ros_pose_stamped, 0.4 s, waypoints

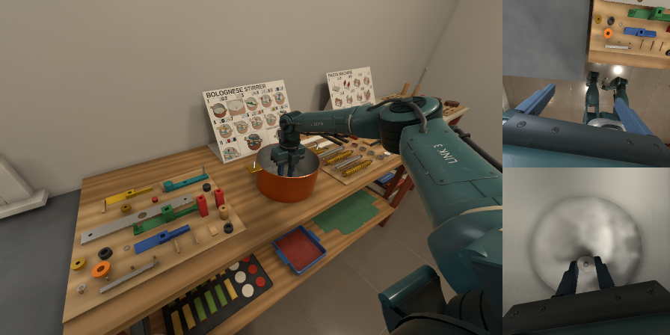R 570 -379 31, -1 0 -100, 2 -100 0, 31. L 291 248 310, 0 0 -100, 0 -100 0, 110. Base. Head -24 36. Camera 109 -36 477, 74 -33 -59, -41 -91 0
right_pose: {position: {x: 0.5698, y: -0.3785, z: 0.0313}, orientation: {x: 1.000, y: 0.008, z: -0.005, w: 0.000}}
right_gripper: {position: 0.0306}
left_pose: {position: {x: 0.2908, y: 0.2482, z: 0.3102}, orientation: {x: 1.000, y: 0.000, z: 0.000, w: 0.000}}
left_gripper: {position: 0.1100}
base: {forward: 0.0000, left: 0.0000, turn_left: 0.000}
head: {pan: -0.419, tilt: 0.630}

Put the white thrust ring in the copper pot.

right_pose: {position: {x: 0.5702, y: -0.3799, z: 0.0218}, orientation: {x: 1.000, y: 0.007, z: -0.002, w: 0.001}}
right_gripper: {position: 0.0208}
left_pose: {position: {x: 0.2907, y: 0.2483, z: 0.3104}, orientation: {x: 1.000, y: 0.000, z: 0.000, w: 0.000}}
head: {pan: -0.421, tilt: 0.630}
